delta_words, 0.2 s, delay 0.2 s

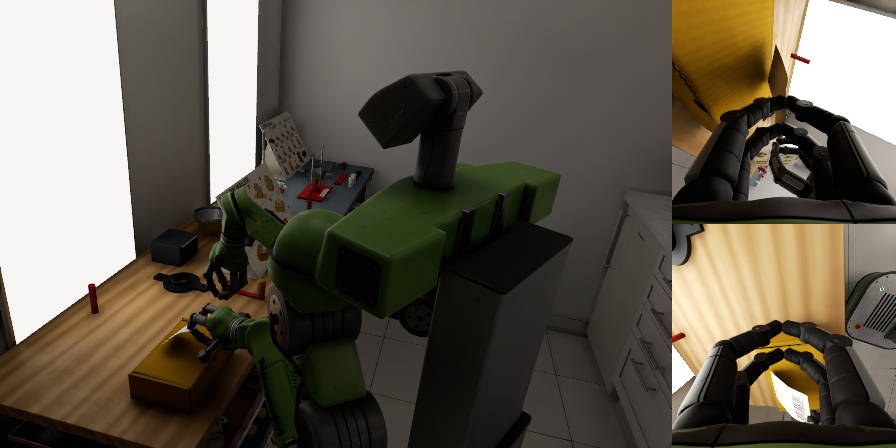R -230 698 1109, -17 98 11, 88 20 -43, 0, tips 19 -8 144, 18 5 143, -18 6 143, -18 -8 143. L -253 694 957, -69 37 62, -47 -88 1, 0, tips 19 7 146, 18 -5 146, -18 -7 145, -18 2 146. Base. Camera 848, 3 40 92, 100 -8 0

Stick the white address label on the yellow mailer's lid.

R left 73 up 15 near 54 tipnear 3 ccw 9 tipright 4 open 12t500494503i500509504m500508504r500494504 L right 0 tipaway 0t500496498i500506498m500504498r500495498 B500500500
